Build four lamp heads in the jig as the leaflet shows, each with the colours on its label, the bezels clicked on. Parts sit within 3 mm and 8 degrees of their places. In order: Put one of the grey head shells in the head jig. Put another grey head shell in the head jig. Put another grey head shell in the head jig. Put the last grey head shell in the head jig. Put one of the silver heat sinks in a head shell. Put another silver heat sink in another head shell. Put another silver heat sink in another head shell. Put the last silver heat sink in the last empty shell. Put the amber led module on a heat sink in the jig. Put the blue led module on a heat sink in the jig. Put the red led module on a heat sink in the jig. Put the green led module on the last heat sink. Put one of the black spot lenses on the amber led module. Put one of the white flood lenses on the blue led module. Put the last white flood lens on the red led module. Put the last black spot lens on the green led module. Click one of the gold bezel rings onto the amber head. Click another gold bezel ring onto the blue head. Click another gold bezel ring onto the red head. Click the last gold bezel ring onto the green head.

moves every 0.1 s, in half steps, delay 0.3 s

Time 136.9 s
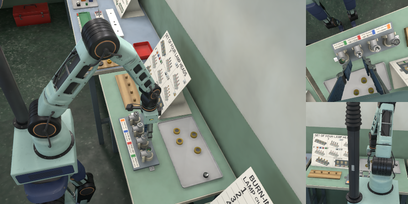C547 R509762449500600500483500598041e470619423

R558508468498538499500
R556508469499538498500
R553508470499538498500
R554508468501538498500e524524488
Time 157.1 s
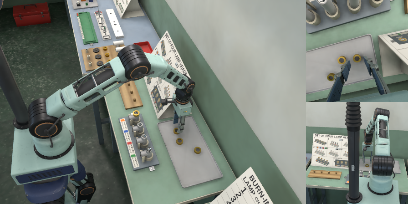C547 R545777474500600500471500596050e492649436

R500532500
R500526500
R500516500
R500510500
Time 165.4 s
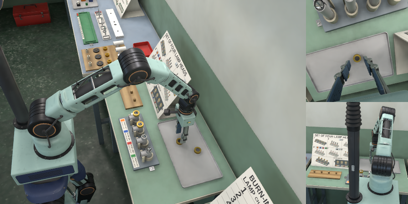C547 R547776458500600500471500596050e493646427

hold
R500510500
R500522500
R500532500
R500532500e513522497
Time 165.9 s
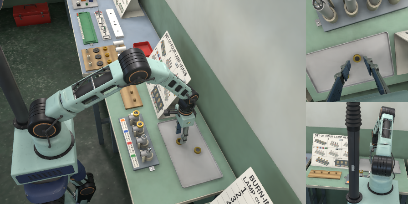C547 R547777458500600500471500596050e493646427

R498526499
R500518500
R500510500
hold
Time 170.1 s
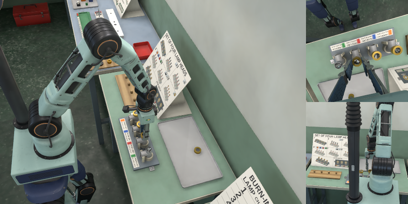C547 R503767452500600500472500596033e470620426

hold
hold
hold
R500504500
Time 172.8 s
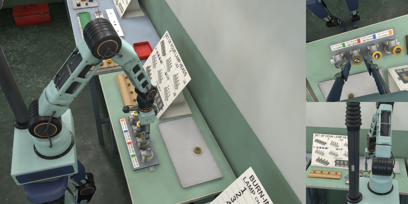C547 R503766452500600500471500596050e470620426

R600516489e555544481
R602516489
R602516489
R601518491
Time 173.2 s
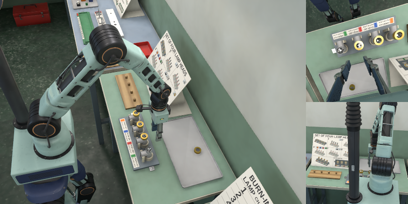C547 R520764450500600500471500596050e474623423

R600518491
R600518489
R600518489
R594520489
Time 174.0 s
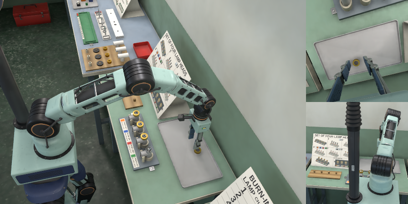C547 R563771445499600500471500596050e496650419

R502514501
R502506501501502498500
hold
hold
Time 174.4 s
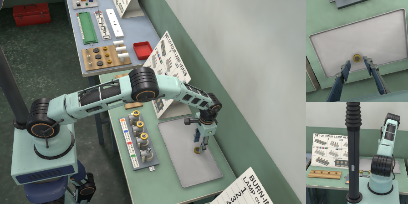C547 R568776445499600500471500596050e500658419

hold
R498510499
R498522499
R498532499
R500532500
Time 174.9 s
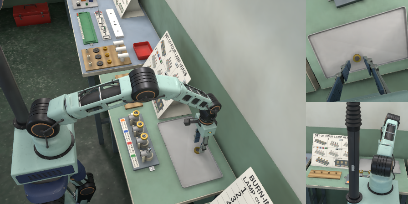C547 R568777445500600500471500596050e500659419

R500526500
R500518500
R500508500
R500504500
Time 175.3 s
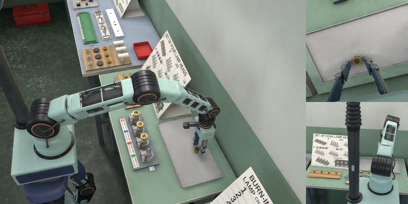C547 R568783445500600500471500596050e501662420

R500502500500500500473
hold
hold
hold
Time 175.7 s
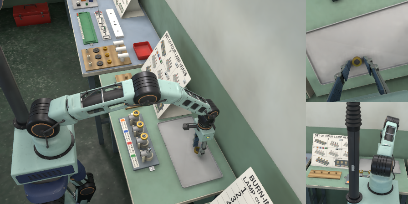C547 R568785445500600500471500596050e502664420

hold
hold
hold
hold
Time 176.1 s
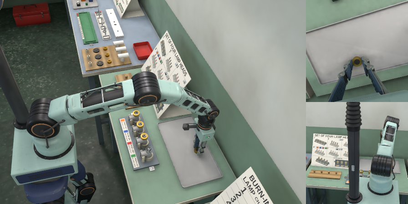C547 R568785445500600500471500596033e502664420

R500488500
R496476499
R486464496
R470458494
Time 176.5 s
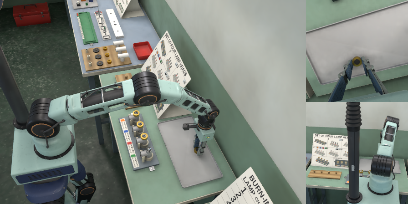C547 R568785445500600500471500596033e502664420

R443458489
R419462485e464420480
R409466483
R405466484
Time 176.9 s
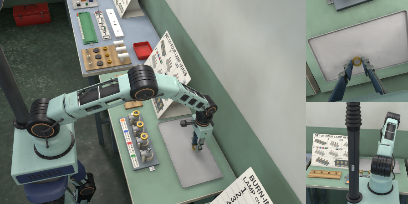C547 R563777444501600500472500596033e499656419

R405466484
R408466482
R408468482
R409470485
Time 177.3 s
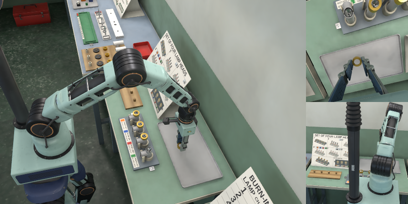C547 R541769440501600500472500596033e487634415

R409472485
R413476484
R429492486
R449506491
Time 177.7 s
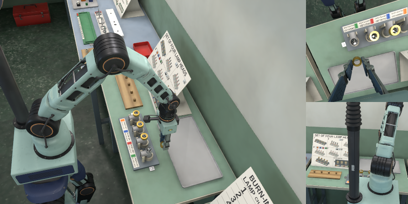C547 R520762436501600500472500596033e474621414

R472516495499498502500
R490518497
R496516499
hold
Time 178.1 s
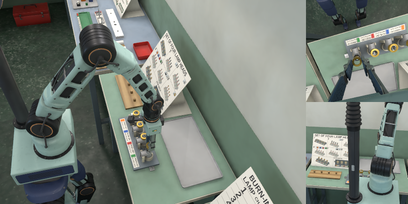C547 R509762434501600500472500596033e469617414

hold
hold
R502504501
R502506501
R502508501
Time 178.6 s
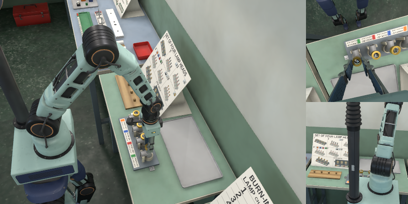C547 R508764434500600500471500596033e470618414

R500510500
R500510500
R500508500
R500508500
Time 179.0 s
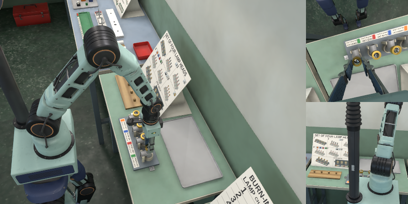C547 R508766434500600500471500596033e472620415

R500510500
R500508500
hold
hold
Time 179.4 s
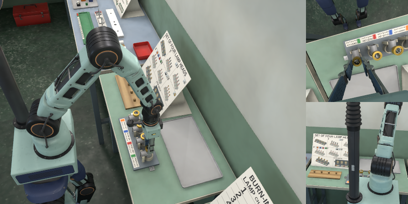C547 R508767434500600500471500596033e473620415

R500504500
R500508500
R500510500
R500516500
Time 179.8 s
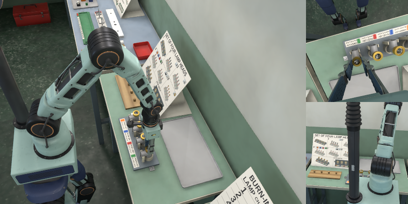C547 R508769434500600500471500596033e473621416

R500520500
R500522500
hold
hold
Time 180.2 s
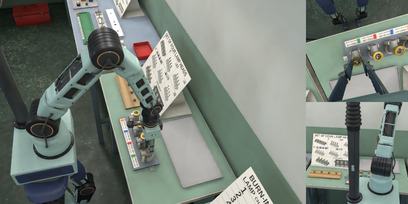C547 R508769434501600500471500596033e474621416

hold
R498510499
R498502499499500502517
R498500499
hold
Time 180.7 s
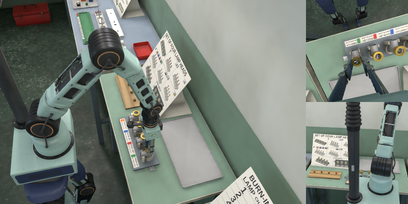C547 R508769434501600500471500596033e474622416

hold
R502496501
R502484501
R500466500500500500540
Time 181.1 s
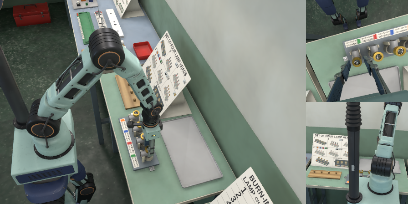C547 R508769434500600500471500596050e474622416

R500436500500500500540
R500416500500500500540
R500418500500500500540
R500434500500500500540
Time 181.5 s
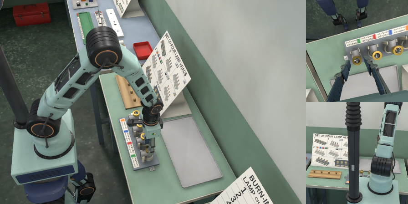C547 R508765434500600500471500596052e471619415

R502454501500500500540
R502470501501500502536
R500484500
hold
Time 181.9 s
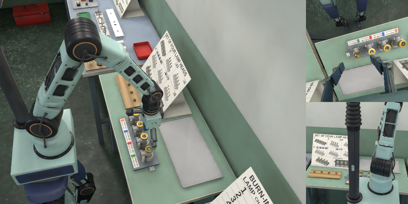C547 R508749434501600500471500596102e458611412

hold
R502500501
hold
hold
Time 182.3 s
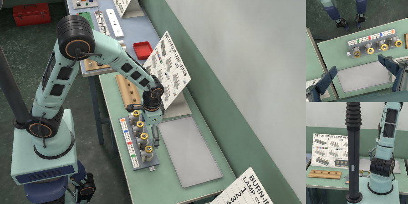C547 R508744434500600500471499596138e455609411

hold
hold
hold
hold
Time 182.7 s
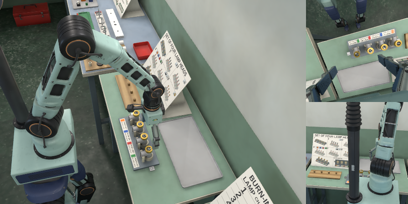C547 R508744434500600500471499596138e456609411

hold
hold
hold
hold
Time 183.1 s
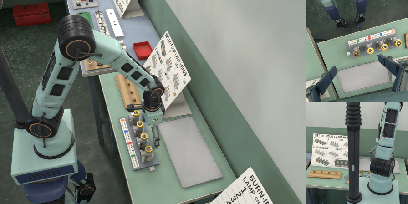C547 R508744434500600500471499596138e456609411

hold
hold
hold
hold
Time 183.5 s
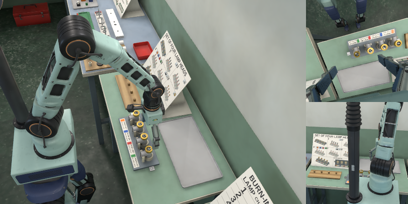C547 R508744434500600500471499596138e456609411

done
